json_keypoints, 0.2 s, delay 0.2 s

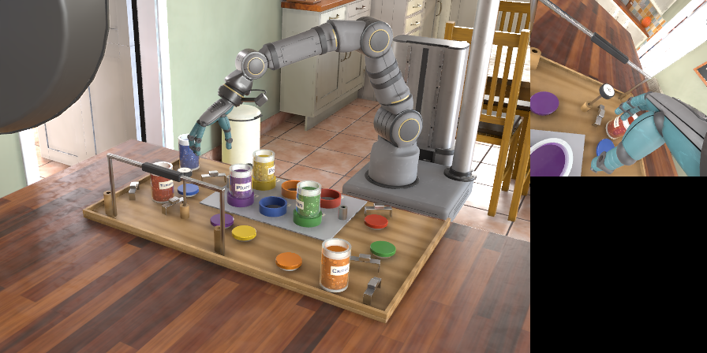R 480 -309 154, 0 0 -100, 83 -56 -1, 68, tips 13 -1 105, 20 79 106, 5 79 105. Base. Camera 1581 474 705, -78 -46 -42, -51 86 2
{"arm": {"points": [480.8, -309.9, 274.4, 443.8, -284.9, 154.6, 516.6, -333.9, 154.1], "thumb": [12.7, -1.1, 104.8], "index": [20.4, 79.2, 105.6], "middle": [5.5, 79.2, 105.4]}, "base": [0.0, 0.0, 0.000]}

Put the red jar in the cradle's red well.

{"arm": {"points": [526.3, -406.5, 263.3, 492.0, -379.3, 143.2, 560.4, -434.4, 143.4], "thumb": [12.7, -1.7, 104.8], "index": [20.3, 79.4, 105.5], "middle": [5.4, 79.4, 105.4]}, "base": [0.0, 0.1, 0.000]}
